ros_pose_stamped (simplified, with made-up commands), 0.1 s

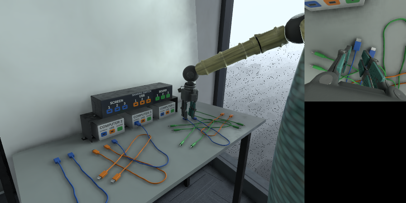R 801 -332 45, 4 0 -100, -24 -97 -1, 32. Camera 79 353 430, 81 -50 -30, -53 -85 -2
pose: {position: {x: 0.8006, y: -0.3322, z: 0.0452}, orientation: {x: -0.992, y: 0.122, z: -0.020, w: 0.004}}
gripper: {position: 0.0320}

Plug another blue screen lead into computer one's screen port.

pose: {position: {x: 0.8007, y: -0.3317, z: 0.0367}, orientation: {x: -0.993, y: 0.113, z: -0.021, w: 0.000}}
